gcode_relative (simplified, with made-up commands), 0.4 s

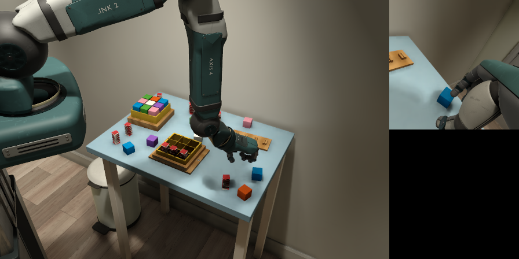R 574 -20 82, 17 27 -95, 89 -46 3, 25, tips 15 19 124, 15 74 126, 6 44 74. Base. Camera 103 -634 743, 36 72 -59, 90 -44 2

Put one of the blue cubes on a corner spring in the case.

G91 G1 X18.1 Y-20.0 Z-1.5 A4.8 B-0.7 C-7.7 S25.0
